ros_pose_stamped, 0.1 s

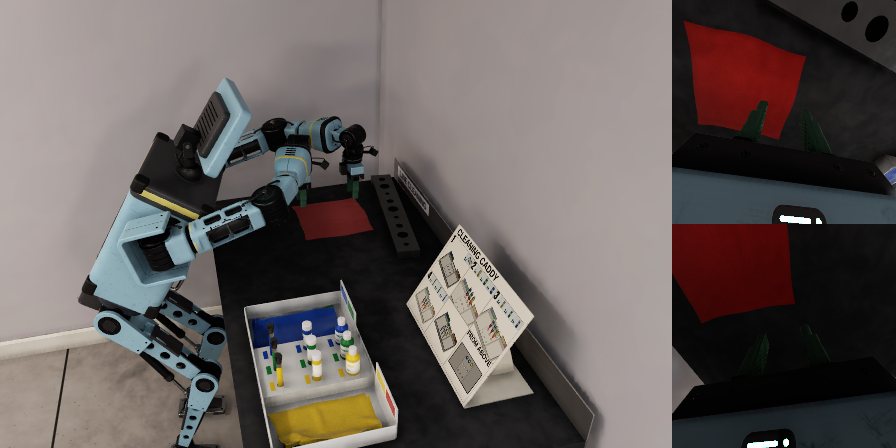R 469 133 152, -1 1 -100, 25 -97 -1, 45. L 649 178 154, 0 0 -100, 25 -97 0, 45. Base. Camera 536 -1752 1216, 2 85 -53, 100 -4 -2
right_pose: {position: {x: 0.4685, y: 0.1327, z: 0.1522}, orientation: {x: -0.992, y: -0.124, z: 0.003, w: 0.005}}
right_gripper: {position: 0.0453}
left_pose: {position: {x: 0.6487, y: 0.1778, z: 0.1540}, orientation: {x: -0.992, y: -0.124, z: 0.001, w: 0.000}}
left_gripper: {position: 0.0452}
base: {forward: 0.0000, left: 0.0000, turn_left: 0.000}

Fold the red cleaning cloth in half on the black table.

right_pose: {position: {x: 0.4685, y: 0.1333, z: 0.1521}, orientation: {x: -0.992, y: -0.124, z: 0.003, w: 0.004}}
left_pose: {position: {x: 0.6487, y: 0.1785, z: 0.1539}, orientation: {x: -0.992, y: -0.124, z: 0.001, w: 0.000}}
base: {forward: -0.0001, left: 0.0063, turn_left: 0.000}
